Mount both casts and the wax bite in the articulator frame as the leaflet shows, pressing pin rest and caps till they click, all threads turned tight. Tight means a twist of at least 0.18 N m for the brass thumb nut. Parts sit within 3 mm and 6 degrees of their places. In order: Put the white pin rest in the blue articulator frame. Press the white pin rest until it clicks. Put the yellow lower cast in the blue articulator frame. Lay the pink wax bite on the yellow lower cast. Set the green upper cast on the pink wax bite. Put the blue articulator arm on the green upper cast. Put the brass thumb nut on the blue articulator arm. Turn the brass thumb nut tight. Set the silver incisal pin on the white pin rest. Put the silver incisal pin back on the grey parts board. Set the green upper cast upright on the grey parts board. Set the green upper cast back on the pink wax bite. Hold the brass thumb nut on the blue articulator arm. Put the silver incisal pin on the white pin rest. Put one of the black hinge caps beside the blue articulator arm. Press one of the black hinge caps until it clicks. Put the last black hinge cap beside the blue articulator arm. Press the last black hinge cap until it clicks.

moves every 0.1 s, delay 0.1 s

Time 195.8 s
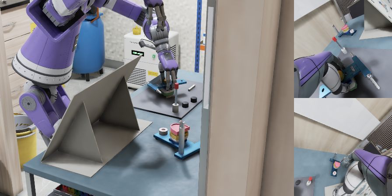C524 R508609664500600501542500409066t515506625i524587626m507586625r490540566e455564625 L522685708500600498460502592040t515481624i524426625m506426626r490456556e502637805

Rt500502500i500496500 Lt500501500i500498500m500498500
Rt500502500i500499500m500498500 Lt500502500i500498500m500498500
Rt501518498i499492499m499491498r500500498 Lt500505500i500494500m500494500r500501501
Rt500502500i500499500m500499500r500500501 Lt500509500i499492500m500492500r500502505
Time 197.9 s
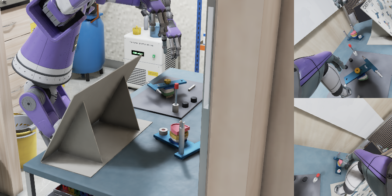C524 R512621677500600500542500409056t515511624i524582625m506583625r490540566e468562637 L527653729500600498454502589058t514490624i523417626m506417625r490460566e498617826

R513538544501501500500e535499546 L512470559501496500500
R513538543e533506544 L512471557501495500500
R512540541e533517542 L512470557501495500500
R511543538e530522541 L512470556501496501500
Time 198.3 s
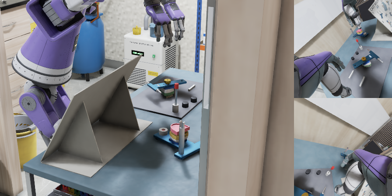C524 R517636695500600500541500409056t515511624i524582625m506583625r490540566e483565655 L532640753501600499449501586058t514490624i523417626m506417625r490460566e486608841

R510547531e527530534 L512471554500496501500
R508552525e524538527 L511474551500496501500e485493509
R505551515 L508479540501497500500e482491511
R502548508 L505486528501498500500
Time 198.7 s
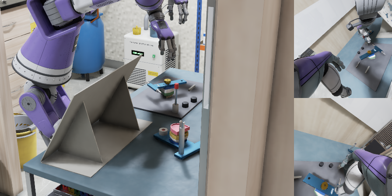C524 R521653706500600500541500409056t515511624i524582625m506583625r490540566e491574664 L536630773500600499445501583058t514490624i523417626m506417625r490460566e478605847

R501536502 L503491514
R499528500e506525501
R500513499e503516498
hold
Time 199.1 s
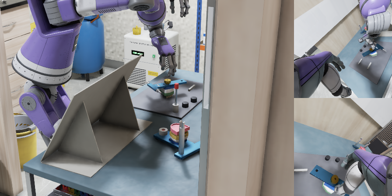C524 R522671708500600500541500409056t515511624i524582625m506583625r490540566e496587668 L538626780500600500443500582058t514490624i523417626m506417625r490460566e475603848

hold
hold
R500512500
R500523500e503522501
